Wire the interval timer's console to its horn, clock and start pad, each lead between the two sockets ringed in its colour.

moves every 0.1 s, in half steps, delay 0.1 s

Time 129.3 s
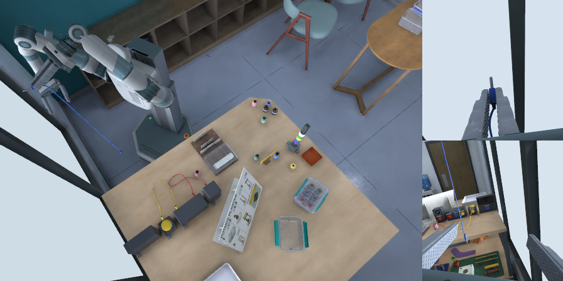C566 R264872472550521416415533458128e256778524 L330724406433534434430500571013e428764432

hold
hold
hold
hold
hold
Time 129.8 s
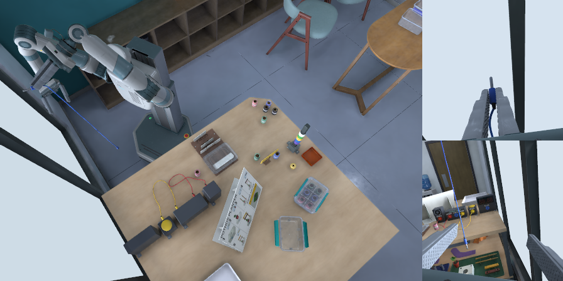C566 R264872472550521416415533458128e256778524 L329724406433534434430500571013e428764432

hold
hold
hold
hold
hold
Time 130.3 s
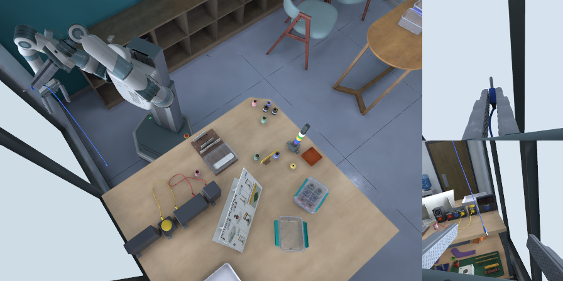C566 R264872472550521416415533458128e256778524 L329724406433534434430500571013e428764432

hold
hold
hold
hold
hold
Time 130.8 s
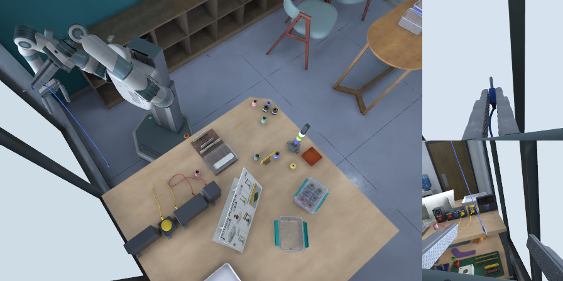C566 R264872472550521416415533458128e256778524 L329724406433534434430500571013e428764432

hold
hold
hold
hold
hold
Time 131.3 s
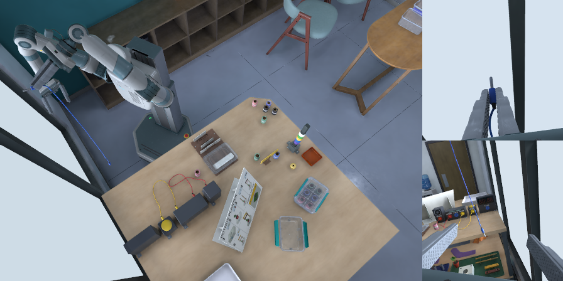C566 R264872472550521416415533458128e256778524 L329724406433534434430500571013e428764432

hold
hold
hold
hold
hold
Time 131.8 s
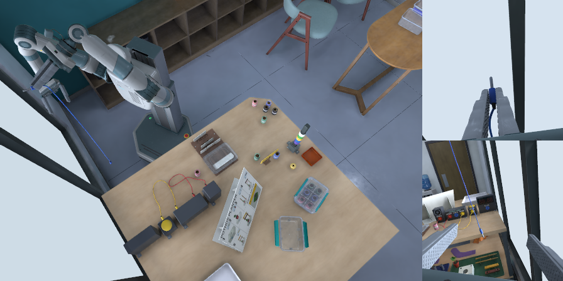C566 R264872472550521416415533458128e256778524 L329724406433534434430500571013e428764432

hold
hold
hold
hold
hold
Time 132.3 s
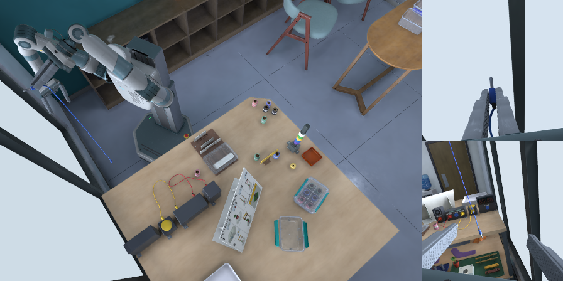C566 R264872472550521416415533458128e256778524 L329724406433534434430500571013e428764432

hold
hold
hold
hold
hold
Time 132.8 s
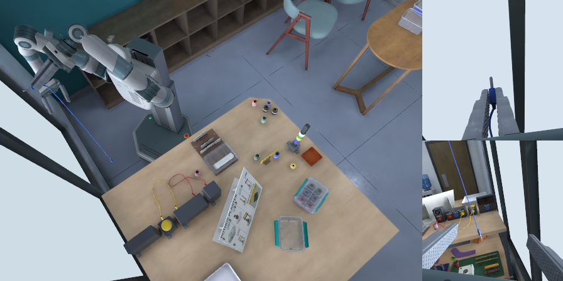C566 R264872472550521416415533458128e256778524 L329724406433534434430500571013e428764432

hold
hold
hold
hold
hold
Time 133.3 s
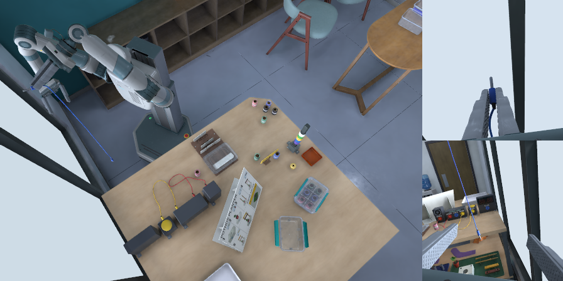C566 R264872472550521416415533458128e256778524 L329724406433534434430500571013e428764432

hold
hold
L515498483500496502500
L527498464498494502500
L533496450498490502500
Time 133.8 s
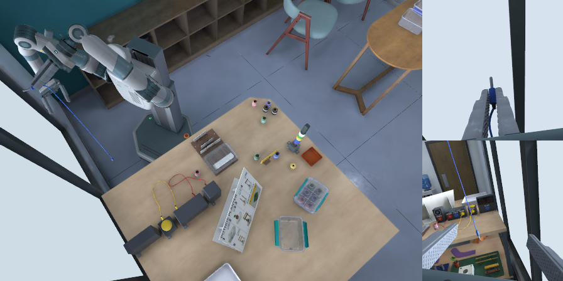C566 R264873472550521416415533458128e256778524 L330724405434534433429500570013e428765432

L536496446496490502500
L536496446496490504500
L534498448496490504500
L536496448498490504500
L538496444498488502500
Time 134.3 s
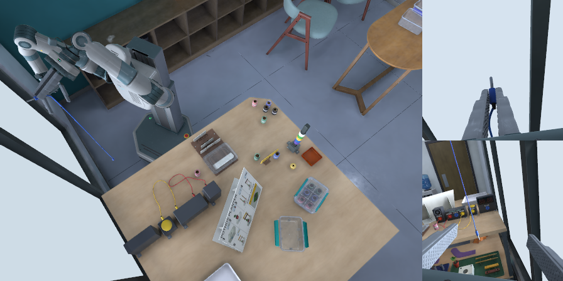C566 R264872472550521416415533458128e256778524 L337723392439530427423500564013e433767427

L545496431496486504500
L552496415496484504500
L561496402494482504500
L563494396494480504500
L565494394492478505500
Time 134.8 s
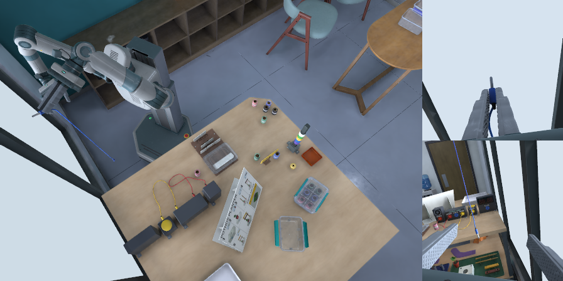C566 R264872472550521416415533458128e256778524 L346723376446527420417500556013e437770423

L565494396492478505500
L565496396492480503500
L565494396492480503500
L565494394494480504500
L563496394492480503500
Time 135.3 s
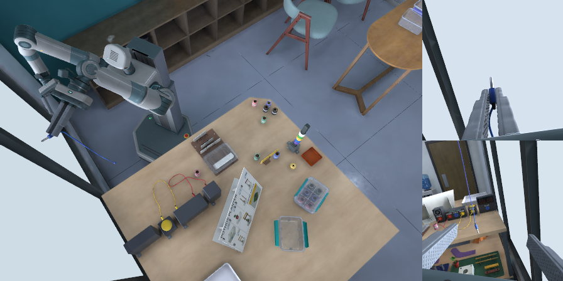C566 R264872472550521416415533458128e256778524 L361722351459521411409500542013e441774418

L561494398492480503500
L561496404492480503500
L552496419494482502500
L542496437494486502500
L536494446494488502500
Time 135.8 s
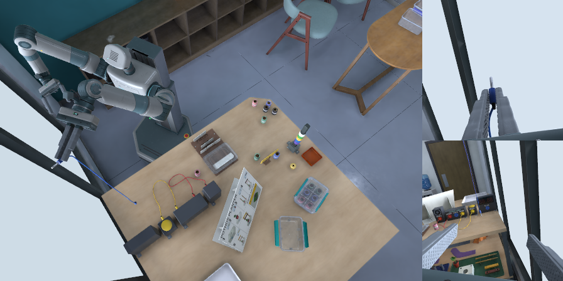C566 R264872472550521416415533458128e256778524 L374722327472516405404500528013e440778413

L533496450496490502500
L533496450496490502500
L533500450496490500500
L535518450498484500500
L535540452502478500500e493510487
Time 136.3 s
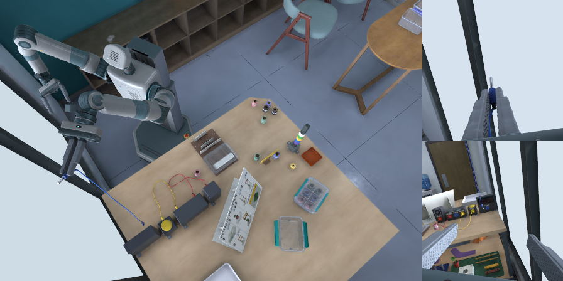C566 R264872472550521416415533458128e256778524 L382721315481512403402500520013e438780411

L528566468508476501500
L521584487512476499500
L514594507516474499500
L507596519520472499500
L498596532522470502500
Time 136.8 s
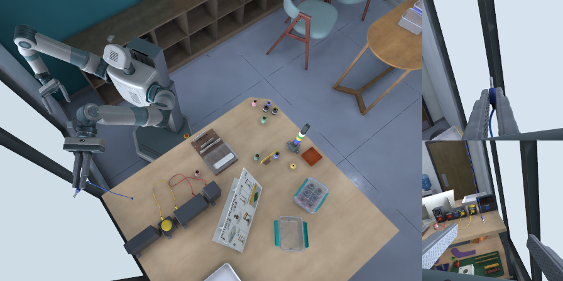C566 R264872472550521416415533458128e256778525 L387739309501519402400500499013e440784407

L491596547524468502500
L484592561524466504500
L479582567522466504500
L486552551516476503500
L494524528
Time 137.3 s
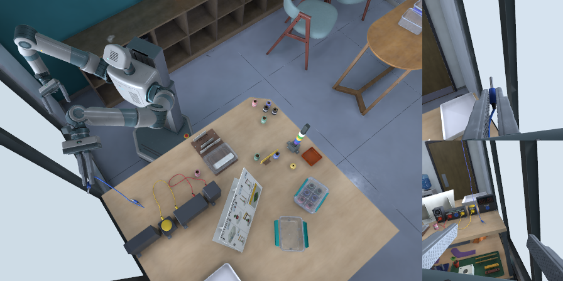C566 R264872472550521416415533458128e256778524 L384758318522534409403500476013e435783406

L503504508
hold
hold
hold
hold
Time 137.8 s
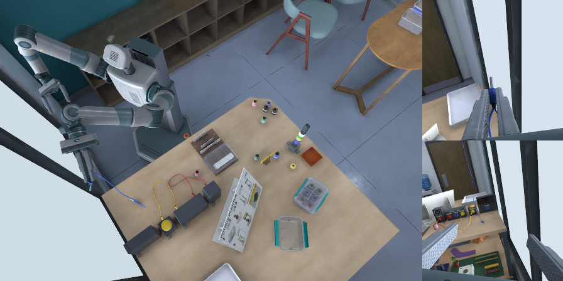C566 R264872472550521416415533458128e256778525 L383761322527538411404500471013e432783407

L502498502
L500498502
hold
hold
hold
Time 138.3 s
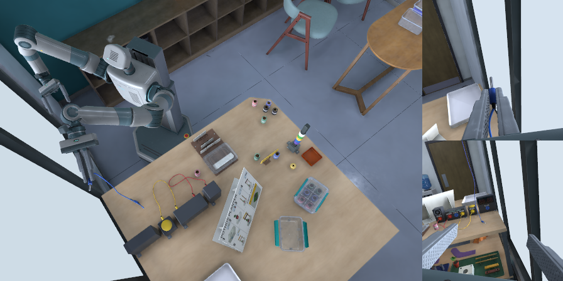C566 R264872472550521416415533458128e256778525 L383761322526538411404500471013e431783407

hold
L494530530508488503500e480496505
L484560555516476507500e463484515
L477582573520468507500e454474529
L477588573519468509500e455470535
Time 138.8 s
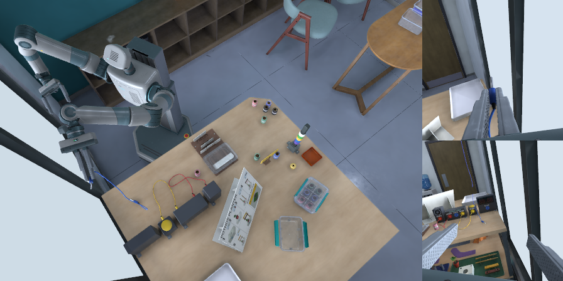C566 R264872472550521416415533458128e256778525 L381767326531542415406500466013e429782408

L481596567519468509500e460472533
L486602561519470511500e466476532
L490610551517474509500e476482524
L497616544513480509500e490498505
L510618537511484509500e511510487
